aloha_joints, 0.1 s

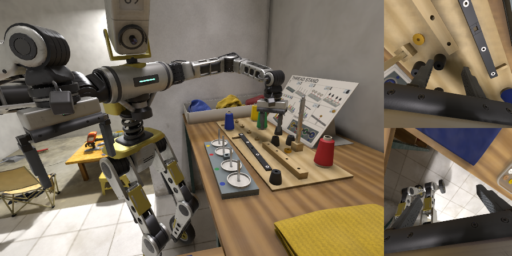R joints 146 84 -128 125 -75 102 -139, 310 -347 1037, 0 0 -100, 0 -100 0, 110. L joints 99 56 -111 89 -84 77 -59, 480 330 900, 0 0 -100, -100 1 0, 58. Torso joints 397. Base. Camera 681 -445 1208, -60 72 -35, 79 61 -9
[1.731, 0.983, -1.937, 1.556, -1.473, 1.338, -1.034, 0.52, 2.549, 1.471, -2.227, 2.189, -1.314, 1.779, -2.427, 1.00, 0.397, 0.000, 0.000, 0.000]

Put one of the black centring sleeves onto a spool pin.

[1.731, 1.043, -1.973, 1.461, -1.458, 1.320, -1.191, 0.52, 2.550, 1.470, -2.227, 2.188, -1.313, 1.780, -2.427, 1.00, 0.396, 0.000, 0.000, 0.000]
